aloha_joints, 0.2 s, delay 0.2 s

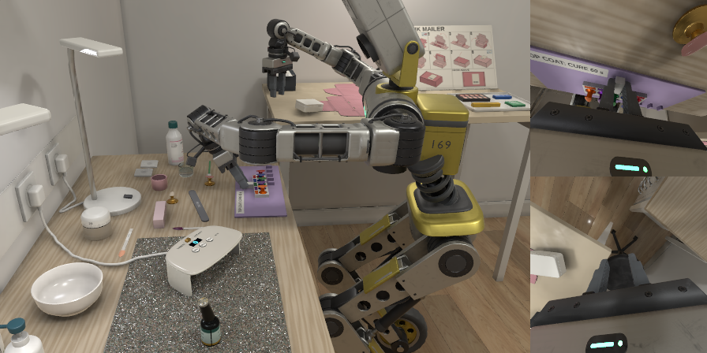R joints 100 72 -73 102 -81 115 -117, 386 -376 918, 0 0 -100, 50 87 0, 35. L joints 92 17 -97 71 121 -96 -113, 425 49 773, -49 -11 -87, 23 -97 0, 15. Torso joints 223. Base. Camera 199 1172 1314, 13 -90 -42, -99 -15 0
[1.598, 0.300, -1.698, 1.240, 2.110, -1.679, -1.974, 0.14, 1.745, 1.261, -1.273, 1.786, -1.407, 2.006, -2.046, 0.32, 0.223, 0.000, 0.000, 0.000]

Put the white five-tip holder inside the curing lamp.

[1.656, 0.300, -1.710, 1.244, 2.162, -1.701, -1.965, 0.00, 1.747, 1.260, -1.272, 1.785, -1.406, 2.009, -2.046, 0.32, 0.222, 0.000, 0.000, 0.000]
